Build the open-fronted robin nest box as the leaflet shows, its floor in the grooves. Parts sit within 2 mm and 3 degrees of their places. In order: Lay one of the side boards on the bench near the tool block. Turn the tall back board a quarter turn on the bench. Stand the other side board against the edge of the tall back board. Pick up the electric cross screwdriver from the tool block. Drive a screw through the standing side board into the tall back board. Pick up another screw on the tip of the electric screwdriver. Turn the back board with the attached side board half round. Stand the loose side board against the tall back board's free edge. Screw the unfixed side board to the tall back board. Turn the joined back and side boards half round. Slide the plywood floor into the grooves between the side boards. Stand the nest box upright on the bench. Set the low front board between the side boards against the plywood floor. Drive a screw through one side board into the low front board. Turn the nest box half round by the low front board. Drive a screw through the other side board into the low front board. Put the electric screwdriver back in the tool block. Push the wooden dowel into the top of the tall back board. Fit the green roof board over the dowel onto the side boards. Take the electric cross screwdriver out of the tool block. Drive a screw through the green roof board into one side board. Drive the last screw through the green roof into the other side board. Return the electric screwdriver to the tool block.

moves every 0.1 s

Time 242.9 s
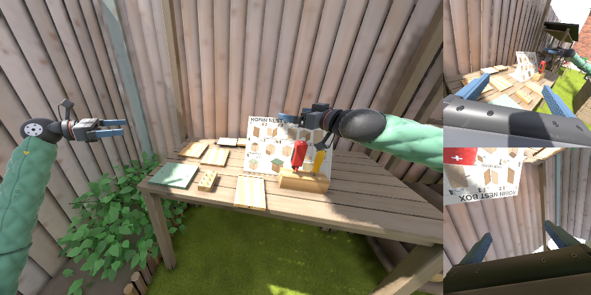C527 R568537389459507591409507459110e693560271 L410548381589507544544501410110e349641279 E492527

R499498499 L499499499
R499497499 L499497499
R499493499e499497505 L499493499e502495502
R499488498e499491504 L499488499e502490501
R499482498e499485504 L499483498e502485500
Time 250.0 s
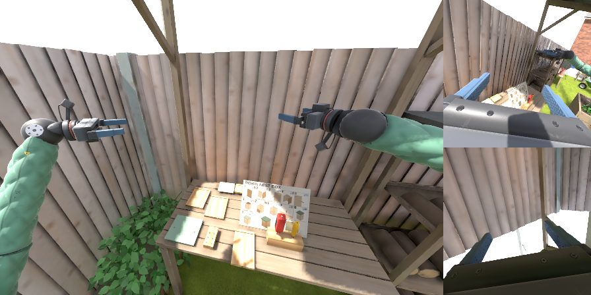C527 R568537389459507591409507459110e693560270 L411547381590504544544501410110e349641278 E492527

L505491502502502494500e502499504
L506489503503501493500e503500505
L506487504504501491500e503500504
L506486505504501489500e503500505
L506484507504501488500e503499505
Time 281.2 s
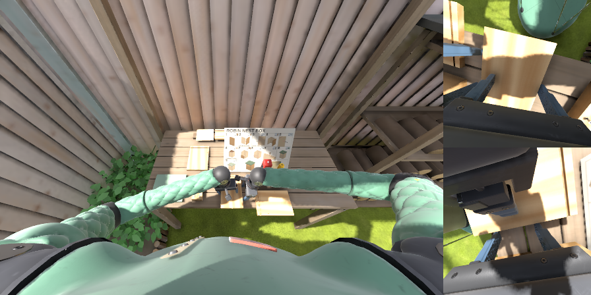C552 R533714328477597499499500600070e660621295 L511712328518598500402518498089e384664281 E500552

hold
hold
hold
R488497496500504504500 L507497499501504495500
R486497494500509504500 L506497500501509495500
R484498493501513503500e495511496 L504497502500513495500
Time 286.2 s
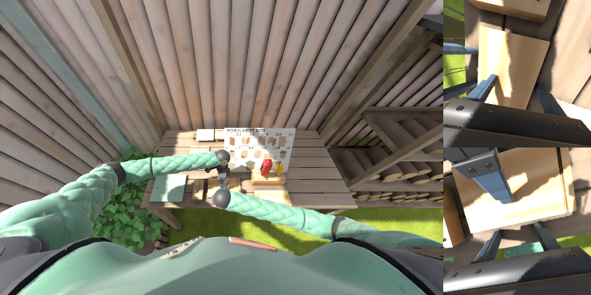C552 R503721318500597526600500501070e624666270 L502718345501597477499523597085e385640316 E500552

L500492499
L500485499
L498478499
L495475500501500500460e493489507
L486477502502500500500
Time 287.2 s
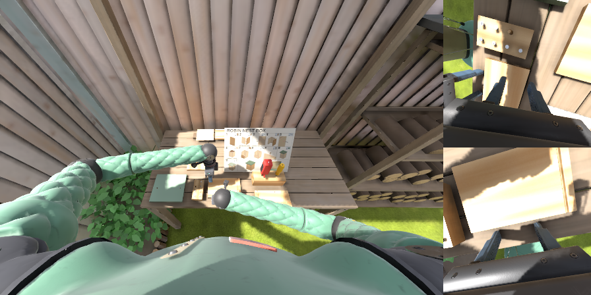C552 R503721318500597526600500501070e624666270 L484705348501599486499514599045e369630313 E500552

R500489499 L465495506505500500500
R500480500 L464495506504500500500
R497472507499496500500 L465494505504500500500
R492468516498491500515e495491529 L464495505505500501500
R486474529497484500500e491487542 L465495505505500500500
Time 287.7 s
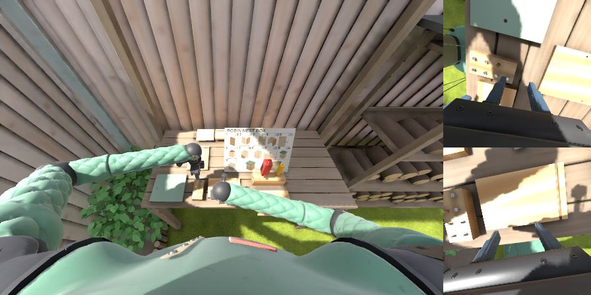C552 R500709323498597524599500510084e624665276 L465703351501600494499506600045e354622305 E500552

R483483539495479499500e487485548 L465495506504500500500
R481487544494477499500e485484549 L465494506504500500500
R480487544494476500500e483481549 L465494506505500500500
R480487543495476501500e482480548 L465494505505500500500
R482486542495477500500 L466494505505500501500
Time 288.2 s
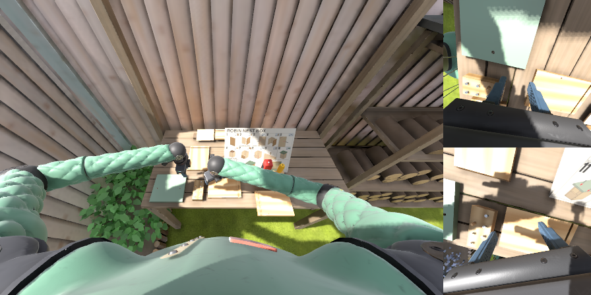C552 R490703345491599512586502550085e617656299 L446700354501600502499498600045e341613295 E500552

R481486543495477500500 L465493505505500501500
R481486545494476500500 L464493506505500500500
R481487544494476500500 L465494507505500500500e482481485
R482486543495476500500 L468494508506500500500
R481488544495476500500 L477492512510500500500
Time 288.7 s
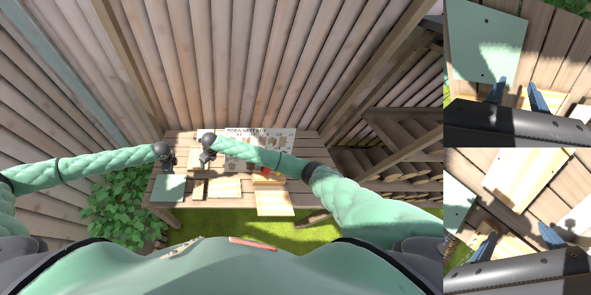C552 R481697366490599498561508579085e604645321 L430698358501599511499489599045e330604285 E500552

R481490544495477500500 L489491516513500500500
R480492544495478500500 L509493516512500501500
R480494544495479499500 L527496514510500501500
R479497545495479499500 L538498511508500500500
R479500544496480499500 L538498509507500500500
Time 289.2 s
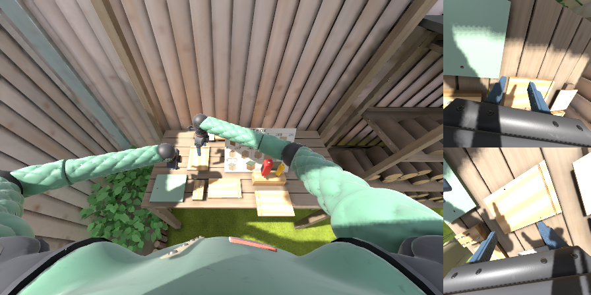C552 R469694392495598483521518596085e584633337 L438696366500595530499470595045e333607286 E500552

R478501543496481499500 L536498507506500500500
R478502542496482499500 L537497506506500500500e523518521
R485509529498487500500 L537498507506500500500
R493516514500493500500 L536499507506500500500
R500518504 L531503505505500500500
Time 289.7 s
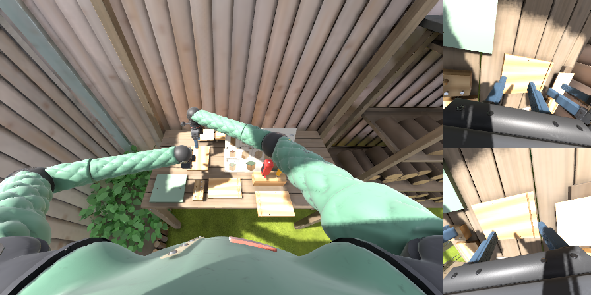C552 R461700408501597477499523597085e562625344 L457696370500592540499460592045e345617295 E500552

R501512500 L524506503
R502506499 L513511501502500500500
R501502498 L506513500
R500499499500500500500 L500512499
L500508500
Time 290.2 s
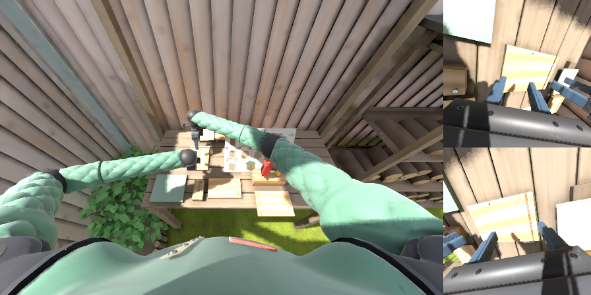C552 R460703408501597478499522597085e559626344 L461702371500591542499458591045e349623297 E500552

L501504499
L502500499
hold
hold
hold
hold
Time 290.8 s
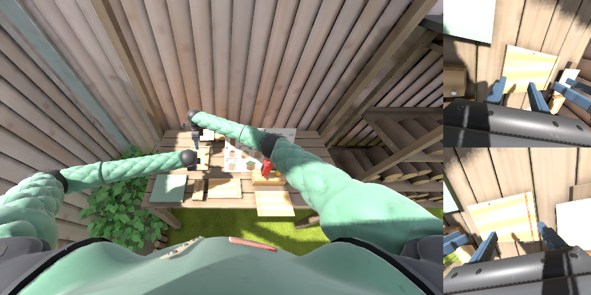C552 R460703408501597478499522597085e559626344 L461703371500591542499458591045e350623297 E500552

hold
hold
R502498498
L502498499
hold
hold
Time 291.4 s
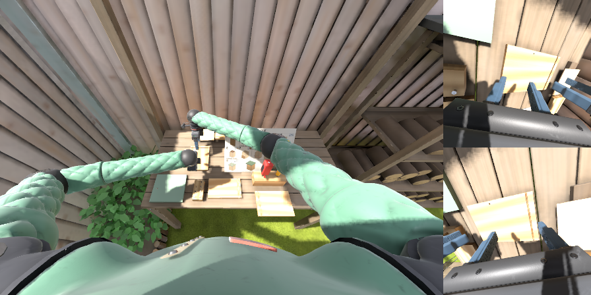C552 R461703408501597478499522597085e560626344 L461703371500591542499458591045e350624297 E500552

R501498499 L501499499
hold
R501502499 L502503498
R502509499 L502509498
R503516499500501500500 L502516499
R503520499e485502498 L502521499
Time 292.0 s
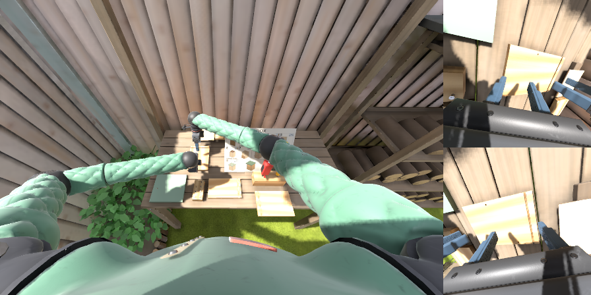C552 R461708408501597477500523597085e559627343 L461708371500591542499458591045e351625296 E500552

R502520499 L502522499
R501518499 L501519499e507506503
R501515499 L501515499
R502512499 L501512498
R502507496 L501507501
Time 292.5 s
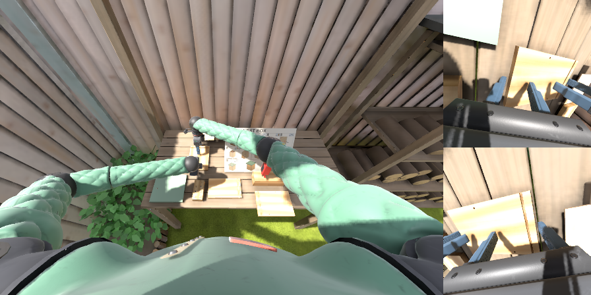C552 R462717408501597477500523597085e555629341 L462717371500591542499458591045e354629296 E500552

R501502491 L501502506
R501499489 L501499509
R501498489 L501498509
R500495489 L500494510
R499489490 L499488510
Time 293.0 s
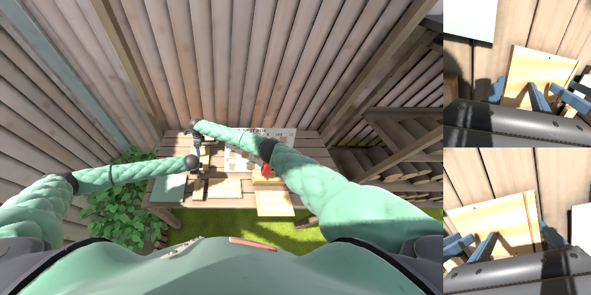C552 R462716406501598480500520598089e559630340 L462717373500592540499460592049e354629297 E500552

R499485491 L499482510
R499483491 L499479509
R500487490496500500506 L500482509504500500506
R500493490
hold
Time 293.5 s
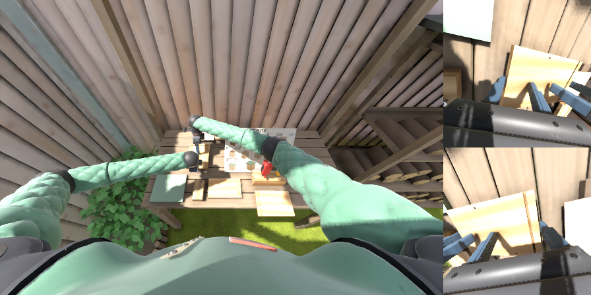C552 R462710406501598481500519598089e561629342 L462711373500592539500461592049e353626298 E500552

hold
L500496509
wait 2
R501492486496497501500 L504487504504497500500
R502482481496495501500 L508477500504495500500
R504472477496493500500 L512468496504493500500
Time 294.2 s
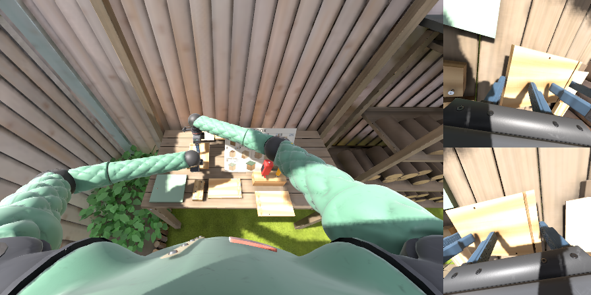C552 R463707404501598481497519598089e565628342 L464708371499592539497461592049e354626298 E500552

R505466473496491500500e510491505 L515463493504491500500e507500508
R506464472496490500500 L516460492504490500500
R507463472496490500500 L516460492504490501500
R508465472495491499500 L515461492504491501500
R509464472495491499500 L516460492505491501500
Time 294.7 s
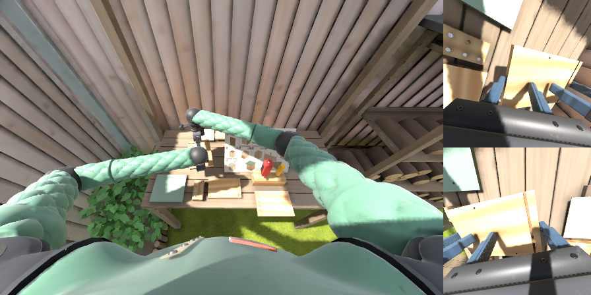C552 R466687394505598482480518596089e575623345 L473688362492592538481461590049e357628302 E500552

R512465472495493499500 L516461492505493500500
R516466472495495500500 L517463491504495500500
R521468472 L520464490504498501500e515500517
R525471471495500499500 L522468489504500501500
R530475472495504499500 L523472489504503501500
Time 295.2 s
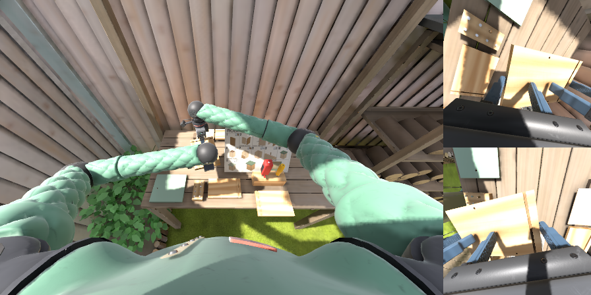C552 R475670384505598482476519595089e587620345 L483671352491592537477461589049e365630308 E500552

R535477473496507499500e533495494 L524475490505506501500
R539481474496509499500e541483498 L525478490505510501500
R541484475495511500500e542484495 L525481490504512500500
R544488475495514500500e543495487 L526485491504514500500
R544491475495516500500 L526488492504515500500
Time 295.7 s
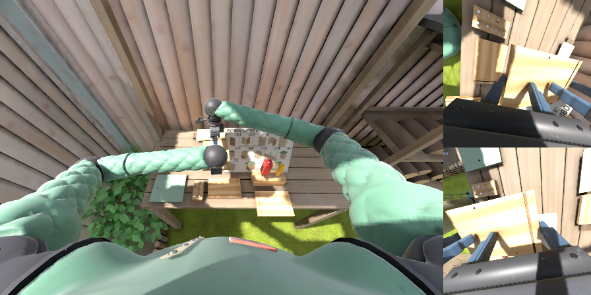C552 R493662377501598482494518598089e610614342 L495663344498592539494461592049e373631315 E500552

R545493475495517500500 L527490494504517500500
R546493475495517500500 L527490495504517500500
R546493474495517500500 L528490495505518499500
R544494474495517500500 L528490496505518499500
R542493474496517501500 L528491497504517499500
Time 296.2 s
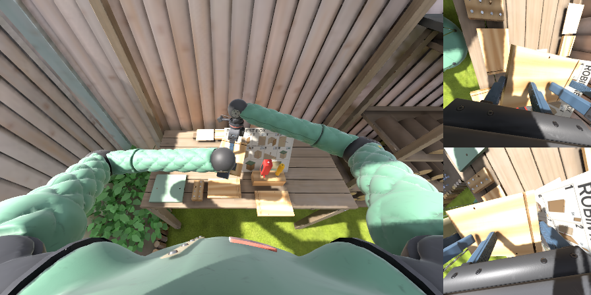C552 R519657369495598482527519594089e634613328 L510658337511592538526461588049e380629322 E500552

R542494473496517501500 L529491497504517498500
R542493473496518501500 L529491498504517498500
R540493473496517502500 L529491498504517498500e514488516
R539493473496517502500 L530491499504517498500
R539493472496517502500 L532490499504518498500
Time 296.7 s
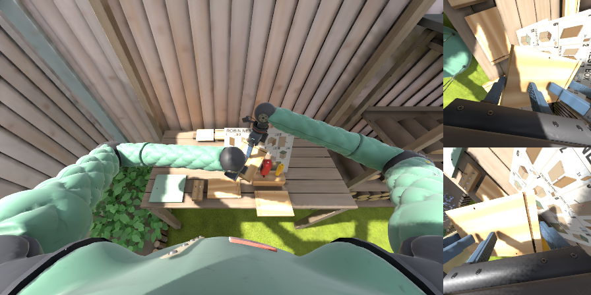C552 R542654360489598485556518581090e656609309 L524655332522592532552461576049e388625331 E500552

R537493472496517502500 L532491499503518497500
R537493472496517502500 L533490499503518497500
R536493472496517503500e533487457 L534491500503517497500
R536493472496518503500 L535491500503517497500
R534492472497517503500 L535490500503517496500
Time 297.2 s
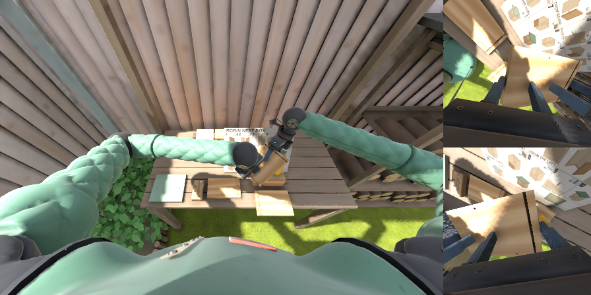C552 R565650350485598489579519559090e675600287 L538651330531592523574462556049e398620339 E500552

R533492472497517503500 L536490500503518496500
R533493471497517503500 L537492499503518496500
R533495471497517503500 L539493498503517496500
R531499470498516504500 L539497495503516496500
R529505470498515504500 L538503493502515496500
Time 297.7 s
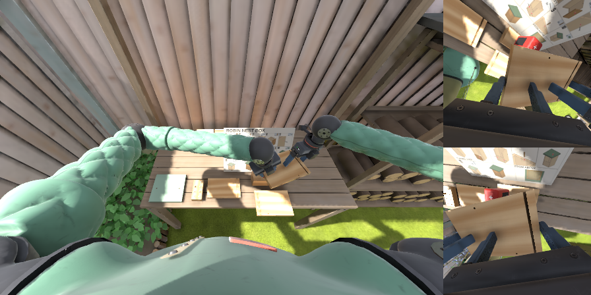C552 R586649338482598495593519532090e690581262 L555650327537592512587461530049e411615347 E500552

R523514470498511504500 L535512489502512496500
R516522472498507504500 L529520486502507496500
R506529475 L521528484
R498534479498498503500 L514533483501499495500
R490538483499495503500 L508536483501495495500
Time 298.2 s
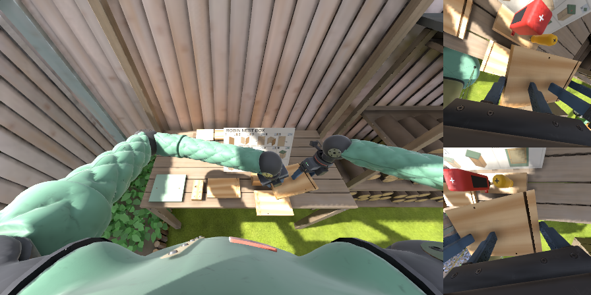C552 R595663328482598495595519525089e694570250 L563664319538592509589461523049e420621345 E500552

R485538485499493504500 L504537483502492496500
R483539485499491504500 L501538483502491496500
R482538486498491504500 L501537484502491496500
R481540486498490504500 L500538484501491496500
R481538486498491504500 L501536485502491496500
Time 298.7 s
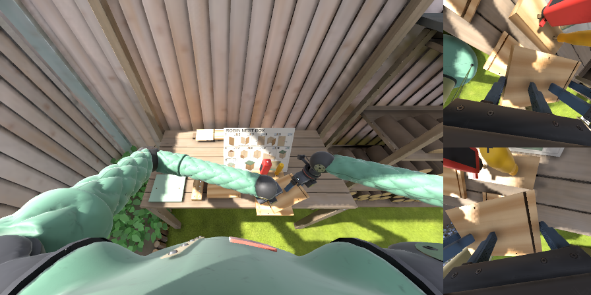C552 R591684323483598492590519539089e692582252 L561684310536592515584461537049e420636334 E500552

R482533487499492504500e492523510 L502531488502492496500
R484525489499493503500 L502524491502494497500
R487513492 L504512496
R489505493
L506498503502499496500
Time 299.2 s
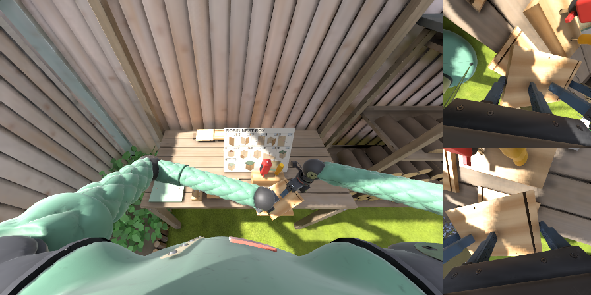C552 R589693321484598492587518545089e689588255 L560694306535592518582461542049e419644328 E500552

L506497503
hold
B499499500
B492496500
B478489500
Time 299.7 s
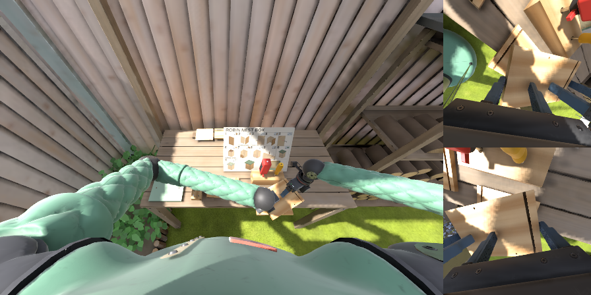C552 R590693320484598491587518545089e690588254 L560694305535592518581461543049e419644327 E500552

B465482500
B458478499
B460480499
B469484499
B482490500
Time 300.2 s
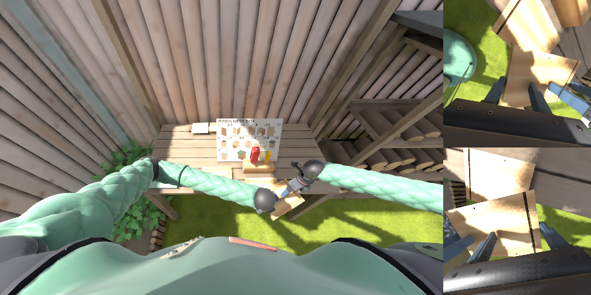C552 R589693323483598493587518545089e687588260 L559693308535592519582461542049e417645332 E500552

hold
hold
hold
hold
hold
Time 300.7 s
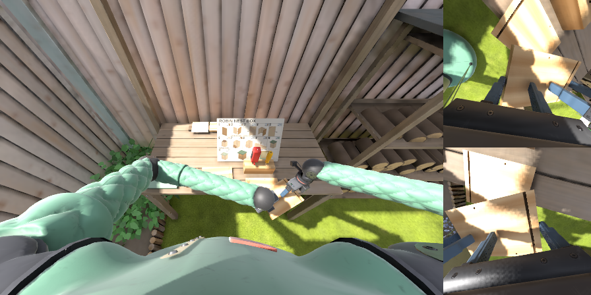C552 R590693320484598491587518545089e690589254 L560694305535592518581461543049e420644326 E500552

hold
hold
hold
hold
hold
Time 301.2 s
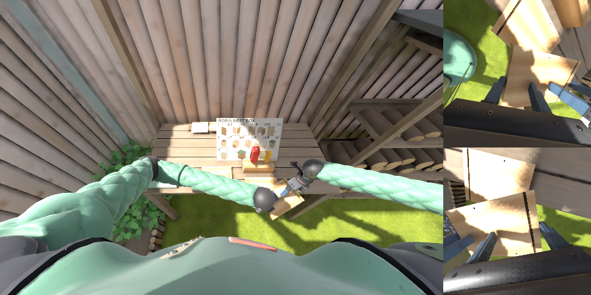C552 R589693321484598492587518545089e689589255 L560694306535592518581461543049e419644327 E500552

hold
hold
R500502496498502504500 L514500507502502497500
R510505500498504504500 L523504514502505496500
R520508504498507504500 L531507521502507496500
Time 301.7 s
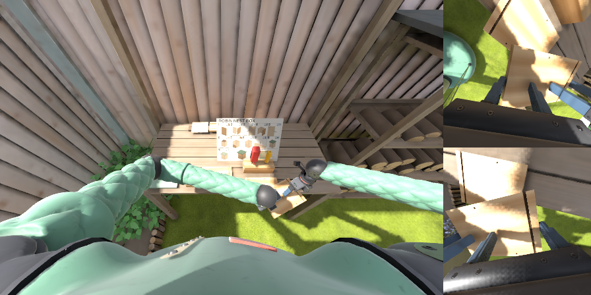C552 R594694323483598492589519542089e690587254 L564696309536592516583461539049e422644329 E500552

R524511507498508504500 L536508524502508496500
R527512508498509503500 L539508525502509496500
R527511508498509503500 L539509525502509496500
R527511508499510503500 L540509525502510496500
R527511508499510503500 L540508525502510496500
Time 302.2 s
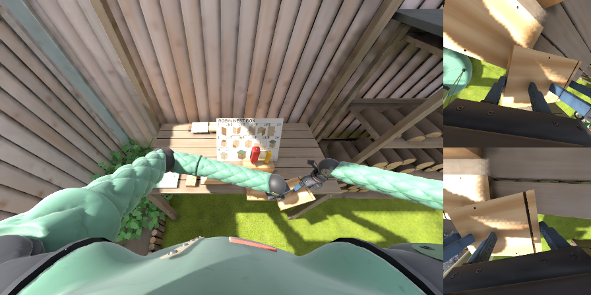C552 R611700328482598495594519527089e692581250 L579701319538592510588461526049e434638335 E500552

R526511508499509504500 L540508524501509496500
R526511509499509504500 L541508524501509496500
R525511509499509503500 L541508523501509496500
R526511509499509503500 L542508523501509496500
R525511510499509504500 L541508522501509496500
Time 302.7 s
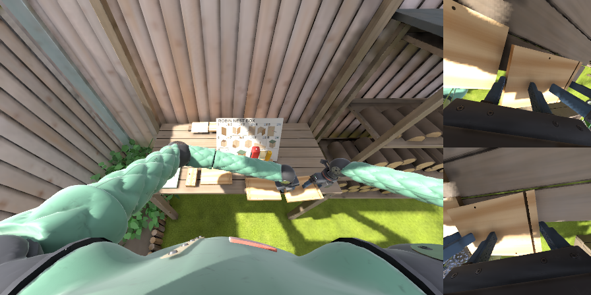C552 R631707335481598498598519509089e692578248 L598709333539592502592461509049e451633338 E500552

R523512510500508504500 L539508521501508496500
R513513507500506503500 L530509514501506496500
R503513503 L520510507
R495513500500501503500 L512510502501501496500
R491512499 L508509499
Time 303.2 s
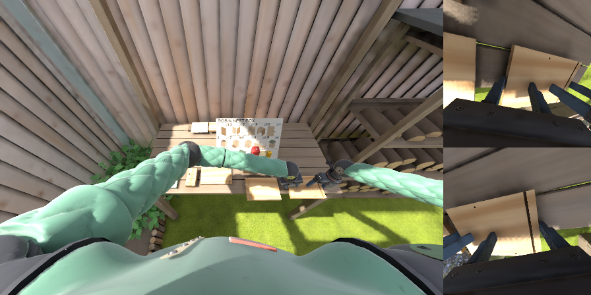C552 R640715338481598500598519501089e691580248 L606716339539592500592461501048e462631337 E500552

R489510498 L507507498
R490508498 L506505498
R494504499 L503501498
R498501499 L499499498
R502499499 L496499499
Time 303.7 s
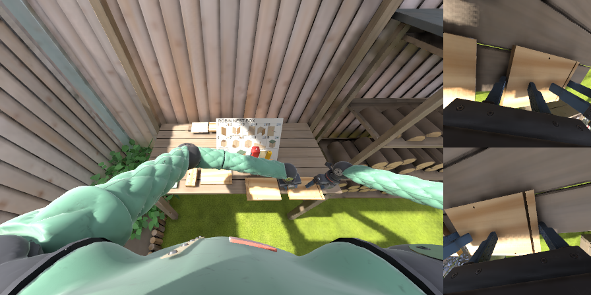C552 R640718338479598499598521501086e691583249 L606718339541591500591459501045e461633336 E500552

R505498499 L493499499
L493498498500500499500
L496498498
hold
hold
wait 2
